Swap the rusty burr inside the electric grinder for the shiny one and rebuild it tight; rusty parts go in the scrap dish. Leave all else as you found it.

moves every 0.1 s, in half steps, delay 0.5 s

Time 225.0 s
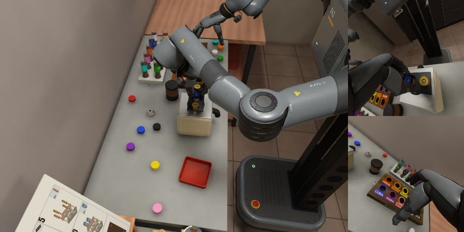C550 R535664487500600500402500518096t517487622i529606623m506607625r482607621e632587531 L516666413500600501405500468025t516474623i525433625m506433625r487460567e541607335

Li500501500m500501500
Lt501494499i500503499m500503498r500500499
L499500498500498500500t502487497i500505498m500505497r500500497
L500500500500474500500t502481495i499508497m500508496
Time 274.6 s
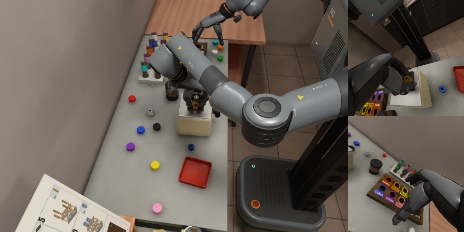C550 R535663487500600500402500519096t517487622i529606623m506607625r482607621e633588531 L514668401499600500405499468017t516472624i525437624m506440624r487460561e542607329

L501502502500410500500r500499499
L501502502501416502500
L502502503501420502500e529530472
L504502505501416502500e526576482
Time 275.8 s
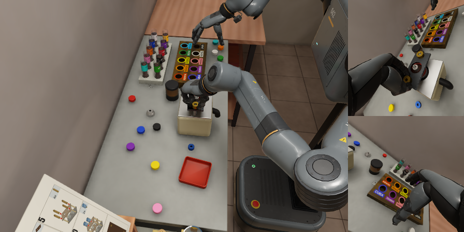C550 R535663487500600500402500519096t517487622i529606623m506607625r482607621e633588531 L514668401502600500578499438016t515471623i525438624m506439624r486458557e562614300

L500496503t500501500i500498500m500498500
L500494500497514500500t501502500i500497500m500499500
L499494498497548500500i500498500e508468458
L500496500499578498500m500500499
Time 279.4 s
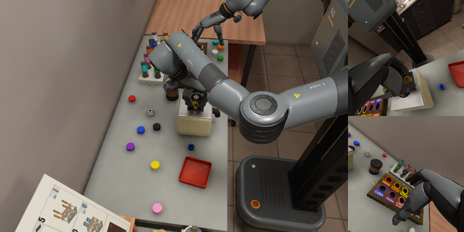C550 R535664487500600500402500519096t517487622i529606623m506607625r482607621e632588531 L514668401500600500401500486017t517472623i525437624m506439624r487460563e541608334

L498502501501392502500r500499498
L500504500501398502500
L500504500501408502500t502484496r500499499
L500504500500414500500
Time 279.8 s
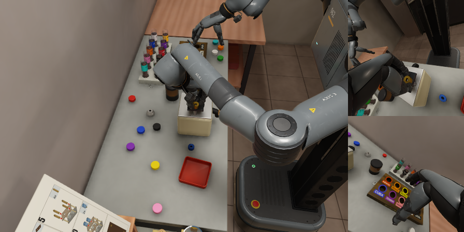C550 R535663487500600500402500519096t517487622i529606623m506607625r482607621e633588531 L514667401499600499430499429017t516473623i525438624m506440624r487460559e546608320

L501504502500418500500
L501504502501418502500
L501504502501414502500
L501504502500404503500
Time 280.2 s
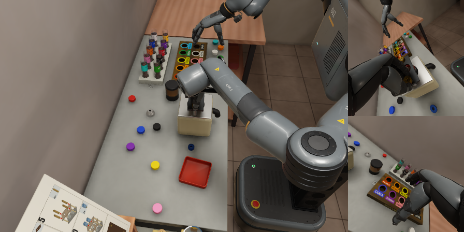C550 R536663487500600500402500519096t517487622i529606623m506607625r482607621e633588531 L514667401500600499500499400016t516472623i525439624m506440624r487459557e555603305

L500502500498394501500
L498502501498390501500t504484496m500509496r500499499
L498502501498392501500
L500502500498392501500
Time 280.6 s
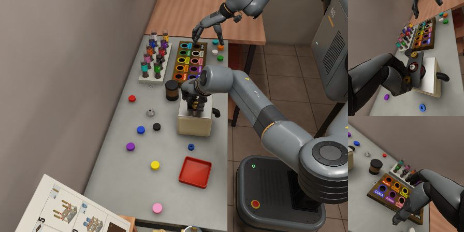C550 R535663487500600500402500519096t517487622i529606623m506607625r482607621e633588531 L514667401501600500558499419016t516472623i525439624m506440625r487458557e560603299

L500502500498400501500e464546587
L501502502497420502500
L501498502496446501500e479512552
L501494502497474500500e482488526
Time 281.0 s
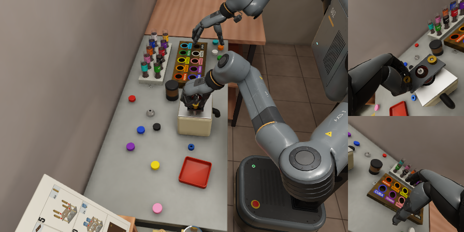C550 R535663487500600500402500519096t517487622i529606623m506607625r482607621e633588531 L513667401501600501598499483016t516472623i525439624m506440625r486457556e557615305

L500492503
L500492503
Lt502486496m500508497
Lt502485495m500508496
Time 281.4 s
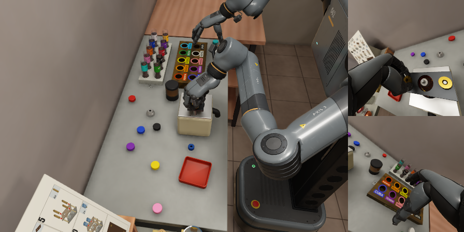C550 R535663487500600500402500519096t517487622i529606623m506607625r482607621e633588531 L513668401500600501588499547016t517472623i525439624m506440624r486457556e551625321

Lt502484495
L500492500e496488498
L499478498e490468497
L492474493500506500500t502486496e492458486
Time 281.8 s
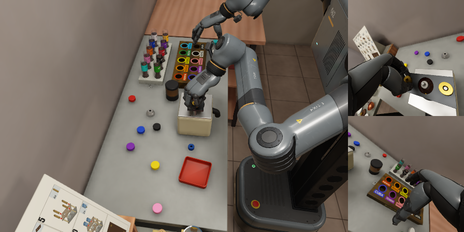C550 R535663487500600500402500519096t517487622i529606623m506607625r482607621e633588531 L513666401500600501585499553016t517472623i525438624m506440624r486457556e549624324

L481484482500520500500t502490497i500505498m500506497e504464466
L471498472500530500500
L467512467500534500500t501489498
L464528467500536500500
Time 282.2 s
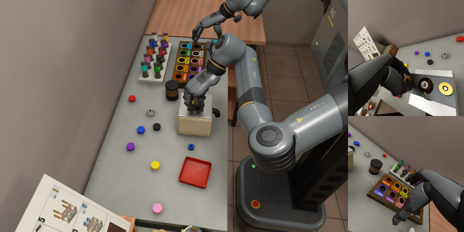C550 R535663487500600500402500519096t517487622i529606623m506607625r482607621e633588531 L513665401500600501585499552016t517472623i525438624m506440624r486457556e548623324

L464542467500536500500t501486496i500506498m500506497e532502453
L465552469500536500500t501484496i499507498m500507497
L465560469500536500500t501483495m500508497
L465564469502536499500
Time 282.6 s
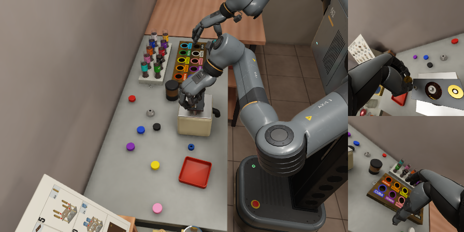C550 R535663487500600500402500519096t517487622i529606623m506607625r482607621e633588531 L509663397500600500592500538017t518473623i525438624m506441624r486457556e549615318

L464568467502536499500i499508498
L463568468501536502500
L464566470501536502500
L464568470500536500500
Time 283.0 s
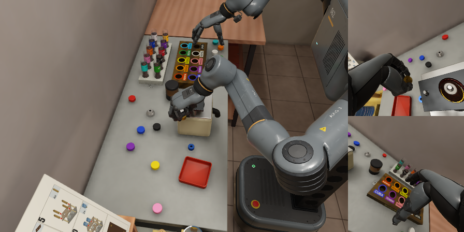C550 R535663487500600500402500519096t517487622i529606623m506607625r482607621e633588531 L501672390500600500599500512016t517472623i525438624m506440624r486457556e555615308

L467572470500534500500e501506502
L472570477503528500500
L485564487503516500500
L496556495
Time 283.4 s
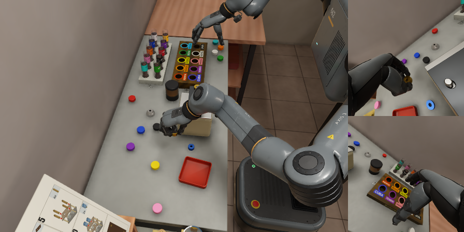C550 R535663487500600500402500519096t517487622i529606623m506607625r482607621e633588531 L493687383501600500599499484016t517472623i525438624m506440624r486457556e560616303

L500538500t502486496i499507497
L501520502t502490498i500505498m500506497
hold
L500506500t502488497i500506498m500506497
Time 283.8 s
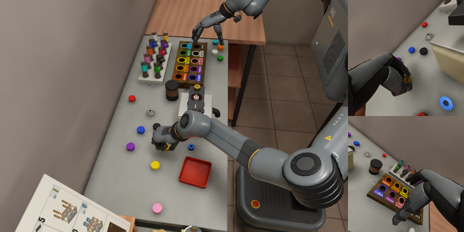C550 R535663487500600500402500519096t517487622i529606623m506607625r482607621e633588531 L486701377501600500593499462016t517472623i525438625m506440624r486457556e561618303

Lt502486496i499507498m500508497
Lt502484496i499508498
Lt501490498i500505499m500505498
Lt500498500i500501500m500501500
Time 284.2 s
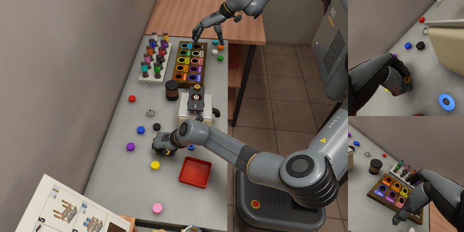C550 R535663487500600500402500519096t517487622i529606623m506607625r482607621e633588531 L486708377500600500592500461017t517472623i525438624m506440624r486457556e561622305

Lt500501500i500499500m500499500
Lt500502500i500498500m500498500
Lt500502500i500497500m500497500
Lt500503500i500497500m500497500
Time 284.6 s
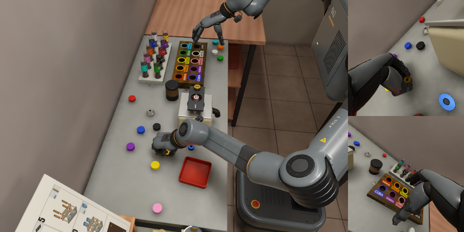C550 R536663487500600500402500519096t517487622i529606623m506607625r482607621e633588531 L486708377501600500592500461016t517472623i525438624m506440624r486457556e561622305

L503504498t500505500i500495500m500495500
Lt500506500i500495500
Lt500506500i500495500m500496500
Lt500505500
L500498500
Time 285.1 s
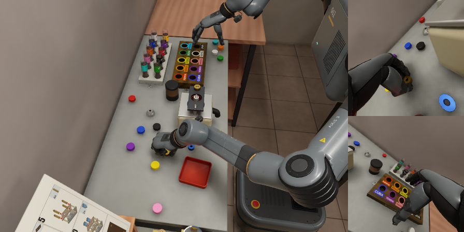C550 R535663487500600500402500519096t517487622i529606623m506607625r482607621e633588531 L486708378500600500592500461020t517474623i525437624m506438624r486457556e561623305

L501482502
L502460503500502500500t500500501i500497501m500496501r500503511
L507440509498508501500t500493500i500501500m500500499r500503510
L515424519500516500500t500498500i500499500m500498500r500502509
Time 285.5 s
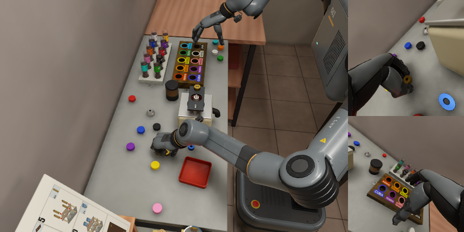C550 R535663487500600500402500519096t517487622i529606623m506607625r482607621e633588531 L486708377500600500592500461028t517478623i525432624m506434624r486457556e561622305

L521412530499522498500t500497500i500501500m500501500e493438488
L525406539499526498500t501492499i500504500m500503500r500499499e491432492
L528404542499530498500t500499500i500499500m500499500r500500501
L529408543500532500500i500499500
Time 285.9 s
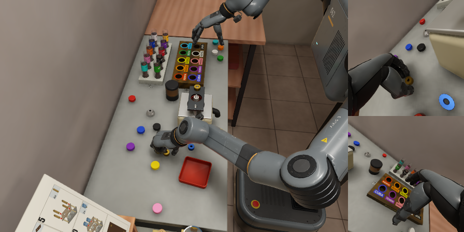C550 R535663487500600500402500519096t517487622i529606623m506607625r482607621e633588531 L486704378500600500592500461034t517481623i526430624m506432624r487458558e561620303

L530420545500534500500r500500501
L533434548500536497500
L534450550500536497500
L534462550500536500500
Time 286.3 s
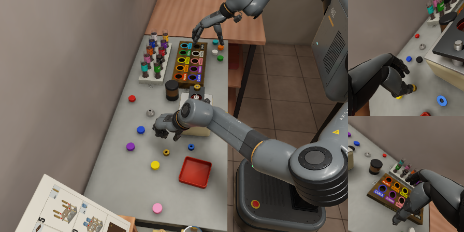C550 R535663487500600500402500519096t517487622i529606623m506607625r482607621e633588531 L490686384500600500585500447028t517476623i526430624m506432624r487460566e560608301

L534472550500536500500
L534480550499536498500
L534486550499536498500
L534490550502536499500e480492526
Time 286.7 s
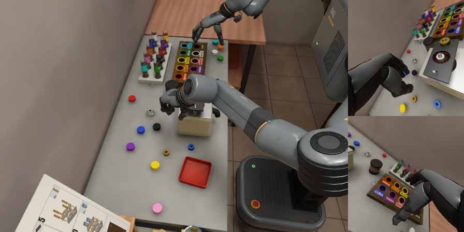C550 R535663487500600500402500519096t517487622i529606623m506607625r482607621e633588531 L497668393500600500569500428030t517476623i526430624m506430624r487460567e559598301

L534496550502536499500e478494530
L533500548500536500500
L533506548500536500500
L531510547500534500500
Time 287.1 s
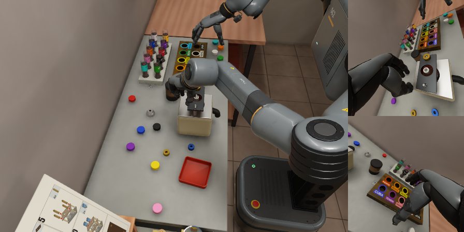C550 R535663487500600500402500519096t517487622i529606623m506607625r482607621e633588531 L504662405500600499547499412030t517477623i526430624m506430624r487460567e555595305

L525510539500528500500
L517506525500530500500
L509502511500542500500
L501502502499560498500
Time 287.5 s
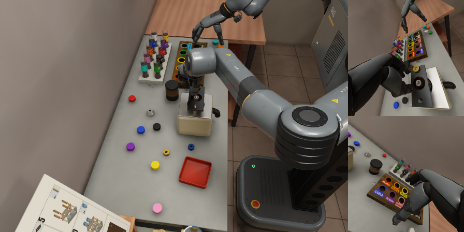C550 R535663487500600500402500519096t517487622i529606623m506607625r482607621e632588531 L512660415500600499521499402030t517477623i526430624m506430624r487460567e550594312

L499500498499584498500
L500498500502604499500
L500500503502610499500e474520591
L500500503499612498500
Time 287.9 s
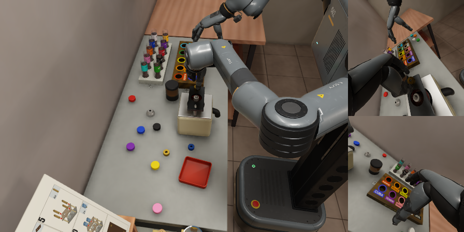C550 R535663487500600500402500519096t517487622i529606623m506607625r482607621e632588531 L517662424500600499497499400030t517477623i526430624m506430624r487460567e546597319

L500498500497612500500
L499498498497602500500e493500599
L499498498498584501500
L498500497498556501500
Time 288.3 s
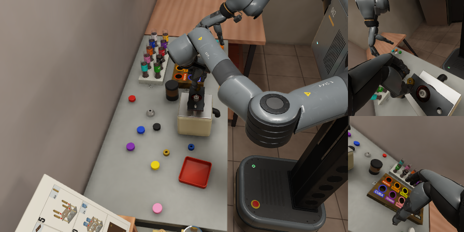C550 R535663487500600500402500519096t517487622i529606623m506607625r482607621e632588531 L517662424499600500442499418030t517477623i526430624m506430624r487460567e542602330

L498500497498526501500
L498500497498508501500
hold
hold
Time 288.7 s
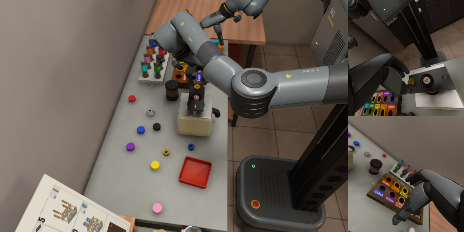C550 R535663487500600500402500519096t517487622i529606623m506607625r482607621e633588531 L518662424500600501401500486030t517477623i526430624m506430624r487460567e539604351

R500500500 L500512500
L502522499
L502526499
R500500500 L500522500e501502502
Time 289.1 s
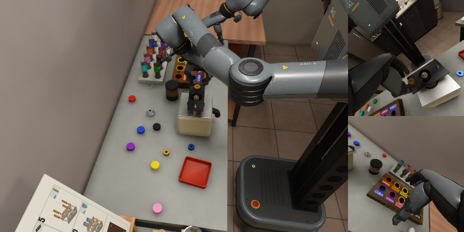C550 R535663487500600500402500519096t517487622i529606623m506607625r482607621e633588531 L518662424500600500401500512030t517477623i526430624m506430624r487460567e539604358

L500514500
hold
L501500502
Lt500496500i500504500m500504500
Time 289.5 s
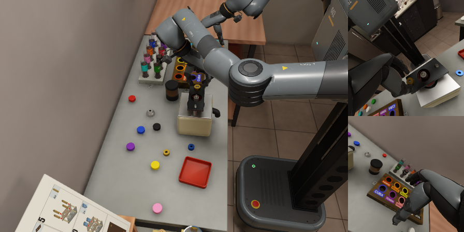C550 R535663487500600500402500519096t517487622i529606623m506607625r482607621e632588531 L518665424500600500401500512030t517477623i526430624m506430624r487460567e539605358

hold
Lt500496500i500504500m500504500
Lt500496500i500504500m500504500
Lt500501500i500504500m500504500
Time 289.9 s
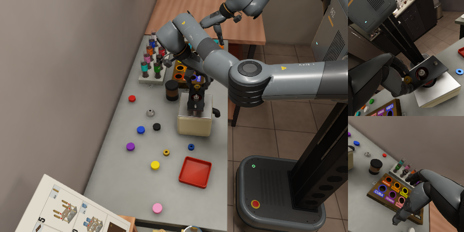C550 R535663487500600500402500519096t517487622i529606623m506607625r482607621e633588531 L518668424500600500401500512030t517477623i526430624m506430624r487460567e539606358

Lt500502500i500504500m500504500
Li500504500m500504500
Li500499500m500504500
Li500499500m500505500
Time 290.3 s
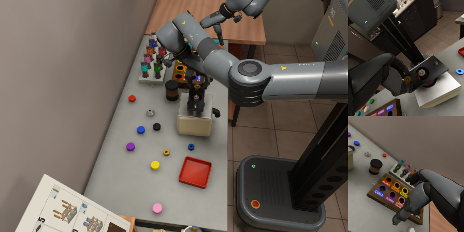C550 R535663487500600500402500519096t517487622i529606623m506607625r482607621e633588531 L518668424500600500401500512023t517474623i525433624m506434624r487460567e539606358

Lt501492499i500504499m500503499r500500499
L499500498t501485497i499508498m500505497r500500497
Lt501486497
L499500498t501486496i499507498m500506497r500500497
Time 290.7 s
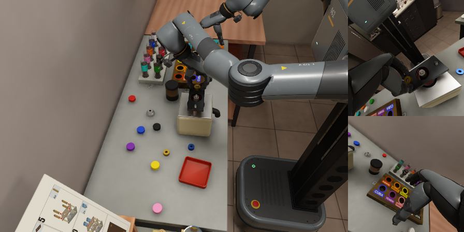C550 R535663487500600500402500519096t517487622i529606623m506607625r482607621e633588531 L518668424500600500401500512021t517475623i525437625m506438624r487460567e539606358

Lr500500497
Lm500507497r500500497
Lr500500497
hold
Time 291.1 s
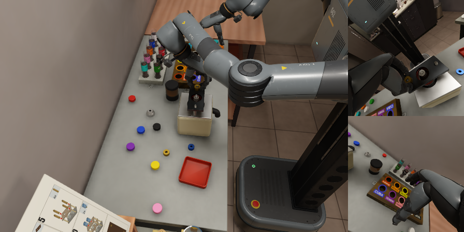C550 R535663487500600500402500519096t517487622i529606623m506607625r482607621e633588531 L518668424500600500401500512017t517472623i525438624m506439624r487460565e539606358

L500500500500492500500r500499497
L500500500500480500500
L502500499500464500500
L502500499500450500500r500499498
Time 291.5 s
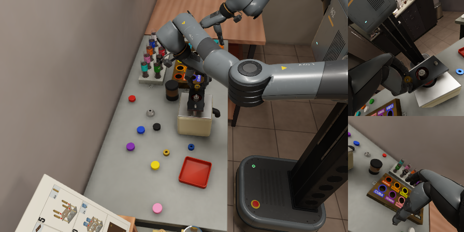C550 R535663487500600500402500519096t517487622i529606623m506607625r482607621e633588531 L518668424500600500401500512016t517472623i525438624m506439624r487460561e539606358

L500500500501434502500t503486496i499507498
L501500502501418502500t503483495i499508497m500508496r500499499e506498419
L501500502501408502500t503486496m500507497
L501502502500404500500t502484495m500508497e515490412
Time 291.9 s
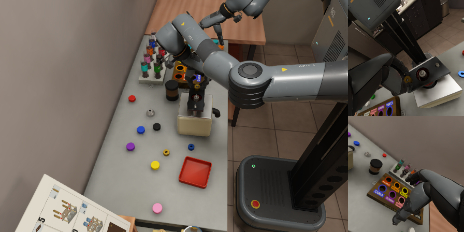C550 R535663487500600500402500519096t517487622i529606623m506607625r482607621e633588531 L518668424500600500400500501016t516472623i525438624m506439624r487459558e539606357

L501502502502404499500t503481494i499509497
L501502502501404502500t503480494m500509496e523474419
L500502500501406502500
L500504500501414502500
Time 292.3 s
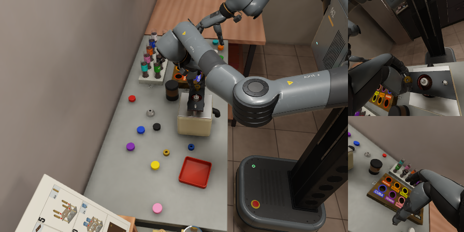C550 R535663487500600500402500519096t517487622i529606623m506607625r482607621e633588531 L518668424499600499414499450016t516472623i525439624m506440624r486458557e539607344

L500504500500420500500
L501504502500422500500e515512473
L501502502501420502500
L501502502501414502500
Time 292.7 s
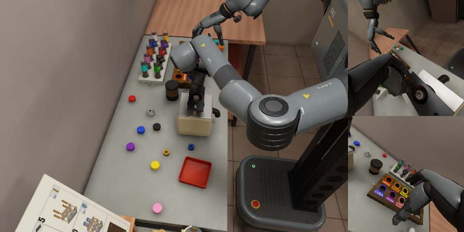C550 R535664487500600500402500519096t517487622i529606623m506607625r482607621e633588531 L517668425500600499468499405016t516472623i525439624m506440624r486457557e543603327

L500504503500408503500
L500502503500404503500e492546529
L500502503500404503500
L498502501500402503500
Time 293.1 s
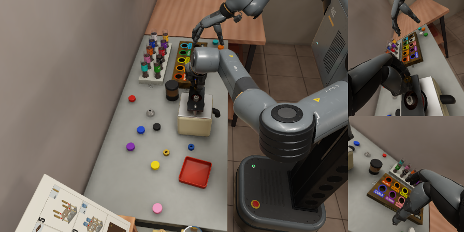C550 R535663487500600500402500519096t517487622i529606623m506607625r482607621e633588531 L517668425501600499527499404016t516472623i525439624m506440624r486457557e547600318

L498502501498404501500
L498502501498414501500e483532576
L500500503498428501500
L500500503498454501500
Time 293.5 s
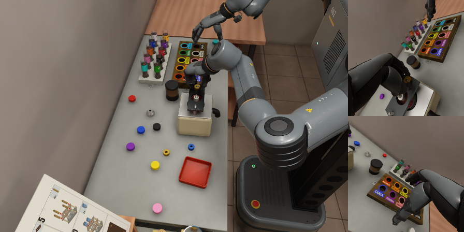C550 R535663487500600500402500519096t517487622i529606623m506607625r482607621e632588531 L517668424501600500582499443016t516472623i525439624m506440624r486457557e547610319

hold
hold
Lm500508497
L500502503497506500500t502491498i500504499m500504499
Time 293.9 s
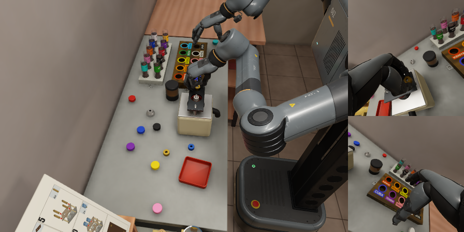C550 R535663487500600500402500519096t517487622i529606623m506607625r482607621e633588531 L517668424501600501600499505016t516472623i525439624m506440624r486457557e544618332

L500500503497510500500t500501500i500499500m500501500
L500498503498508501500m500499500
L500498503498508501500t500502500i500499500m500498500
L500496503500528500500t500502500i500498500m500498500
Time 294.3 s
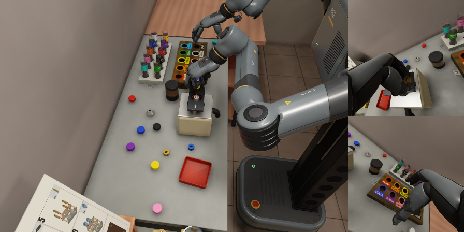C550 R535663487500600500402500519096t517487622i529606623m506607625r482607621e633588531 L517668424501600501598499519016t516472623i525439624m506440624r486457557e543620338

L500496500500554500500m500498500e506474452
L500496497499580498500m500499499
L500496497499600498500
R500500497 L503496498500608500500t500499500i500498500m500498500r500501502e520454428
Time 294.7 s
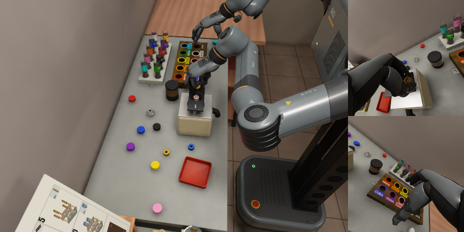C550 R535663487500600500402500519096t517487622i529606623m506607625r482607621e633588531 L517668424500600501599500515019t516474623i525437624m506438625r486457557e543620337

L502496499502608499500t501499500m500497500r500501505
L500498500502600499500i500498500r500501505e507438469
L500498500502590499500i500498500m500498500r500501506e494418495
Re499492498 L499498498499582498500r500501505e485414517
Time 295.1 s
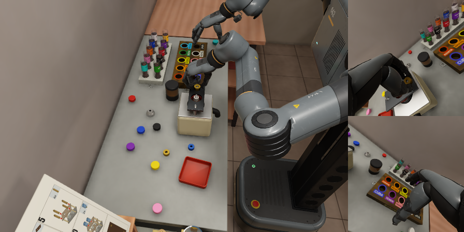C550 R535663488500600500402500519096t517487622i529606623m506607625r482607621e633588531 L517667425501600500595499469023t516475623i525436624m506436624r486457557e545615328

L498496497500576500500r500501504
L499498498500574500500
L500500500499576498500r500500501
L501498502500586497500r500500501
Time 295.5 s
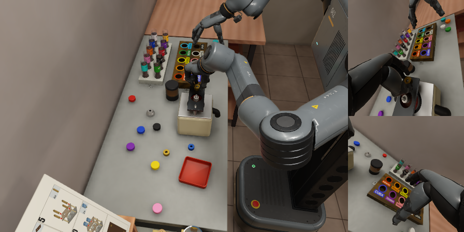C550 R535663487500600500402500519096t517487622i529606623m506607625r482607621e632588531 L518667425501600499547499412024t516475623i525434624m506433624r487459561e548604317

L504498502500596497500e477534561
R500500503 L503498500499602498500
R501500502 L500498500499608498500
L502502499499610498500e483520602
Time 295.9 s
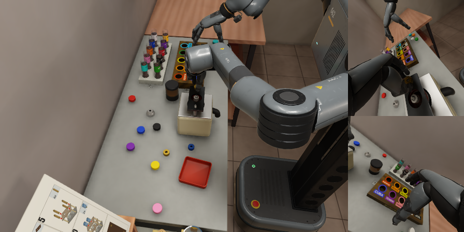C550 R535663487500600500402500519096t517487622i529606623m506607625r482607621e632587531 L517666424499600499492499400025t516474623i525433624m506433624r487460566e545593321

L500502497497608500500
L499502498497590500500
L500504497497570500500t500498500i500501500m500502500e500498566
L499506496498546501500t500496500i500504500m500504500
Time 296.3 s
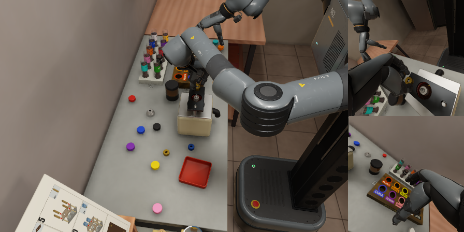C550 R535663487500600500402500519096t517487622i529606623m506607625r482607621e632587531 L517666424499600500428499430025t516474623i525433624m506433624r487460567e541600333

L499508496498524501500
Lt500502500i500504500m500504500
R499500498 L500504500498502501500i500504500m500504500
Li500504500m500504500
